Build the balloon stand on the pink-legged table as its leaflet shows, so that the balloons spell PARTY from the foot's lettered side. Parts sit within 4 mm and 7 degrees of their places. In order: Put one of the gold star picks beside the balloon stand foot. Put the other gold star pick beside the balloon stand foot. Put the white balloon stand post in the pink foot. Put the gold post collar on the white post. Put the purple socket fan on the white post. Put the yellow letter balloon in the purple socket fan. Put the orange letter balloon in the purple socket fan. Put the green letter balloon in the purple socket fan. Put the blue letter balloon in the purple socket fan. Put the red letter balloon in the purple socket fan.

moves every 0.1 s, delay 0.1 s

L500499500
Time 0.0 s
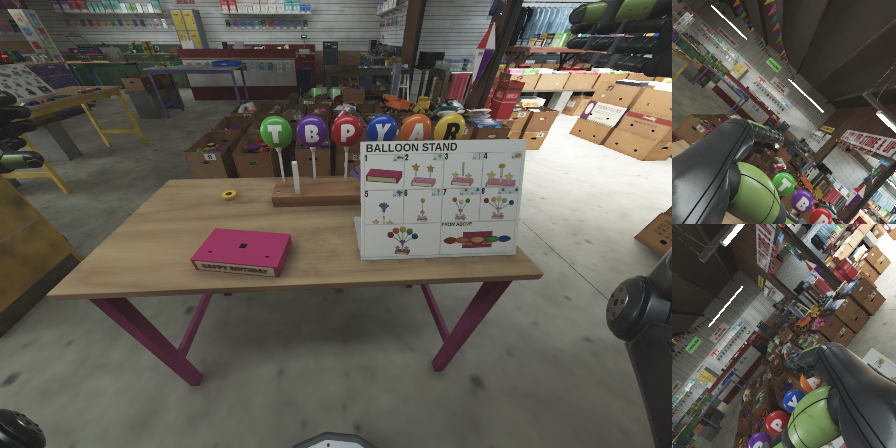C539 R573494340424502565565496576096t515488623i521606624m504606625r487607622l472604602e608570290 L415520313571495571569527433096t515512623i521394624m504394625r487393622l472396602e388605258

hold
R500500499500499502500
R499502499500497504500e502504497
R498504498499495506500e505507494
R498505497499493508500e506509492
R497506496498490511500e507512490
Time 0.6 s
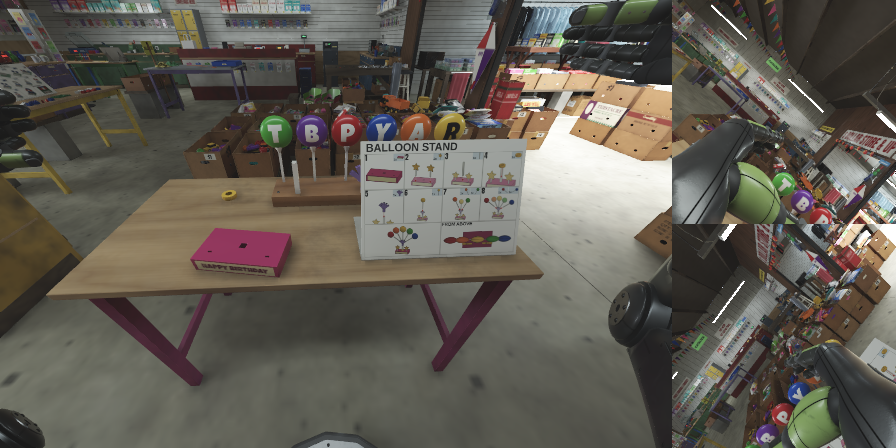C539 R571495339420496559559502580096t515488623i521606624m504606625r487607622l472604602e609573288 L415520313571495571569527433096t515512623i521394624m504394625r487393622l472396602e388604258

R496508494497488514500e507515488
R496508492497487517500e507517486
R496507489496486520500e509518482
R497507486494484523500e510518480
R498506483492482525500e511518477
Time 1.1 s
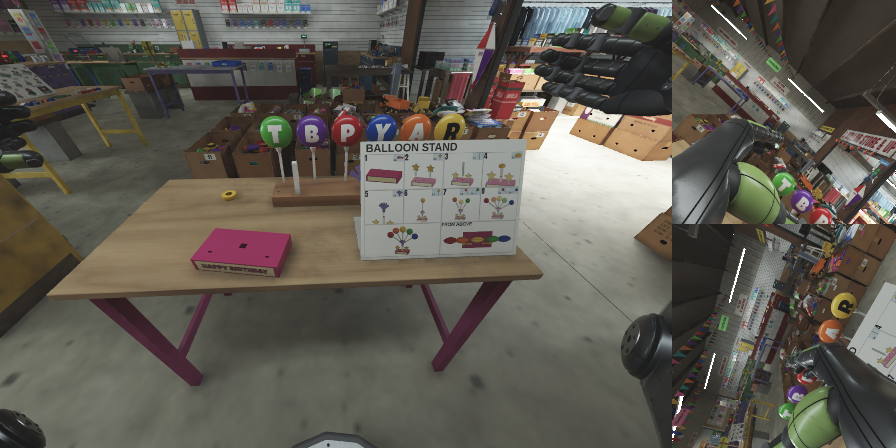C539 R569499334413474541536522591096t515488623i521606624m504606625r487607622l472604602e613580282 L415520313571495571569527433096t515512623i521394624m504394625r487393622l472396602e388605258

R500505481490481527500e511517475
R503502479489480530500e511516472
R506500479487479532500e511515470
R509498478484477534500e512513467
R512497479482477536500e512510466
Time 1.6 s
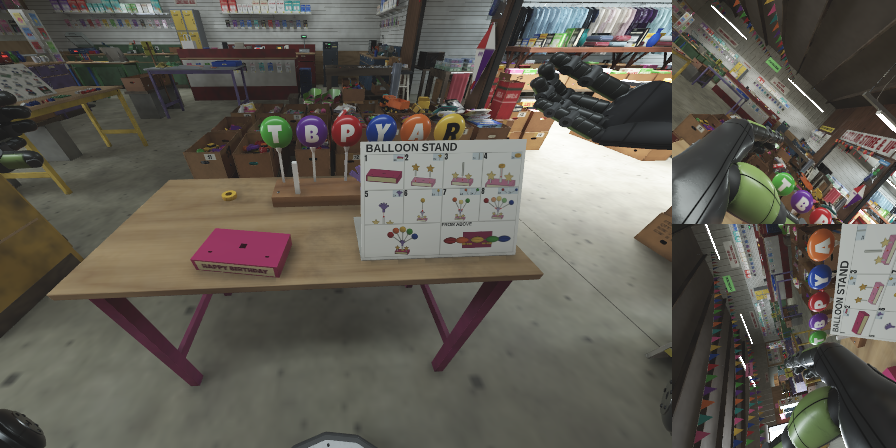C539 R571499322428434520480548586096t515488623i521606624m504606625r487607622l472604602e619590268 L415520313571495571569527433096t515512623i521394624m504394625r487393622l472396602e388605258

R515495481480477537500e511508466
R519494485478476539500e510504466
R522495490476476541500e509501466
R524498497474476543500e509499467
R526502505472476545500e508496468
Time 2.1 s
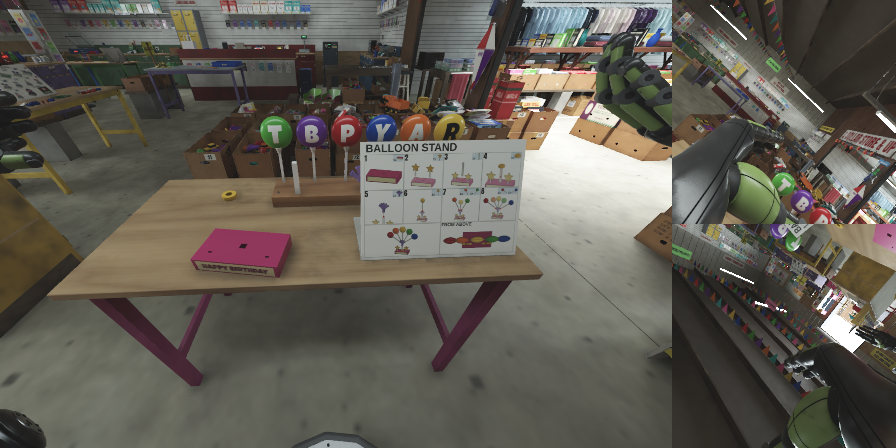C539 R583496315478409534416536542096t515488623i521606624m504606625r487607622l472604602e625592249 L415520313571495571569527433096t515512623i521394624m504394625r487393622l472396602e388605258

R529509515470477548500e507494470
R531519524468479551500e506493473
R530530530467483551500
R528540532468487549500
R525550531469491547500
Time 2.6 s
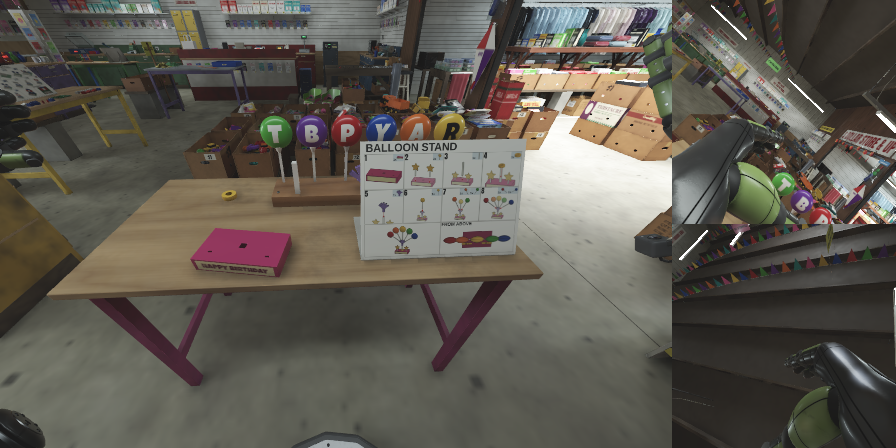C538 R600507328527449582409459505096t515488623i521606624m504606625r487607622l472604602e630588233 L415520313571495571569527433096t515512623i521394624m504394625r487393622l472396602e388605258

R523557528471495544500
R519560523472498541500e503491486
R515563517473501539500e503488488
R512563511475504536500e503489490
R509560505477505532500e502491492
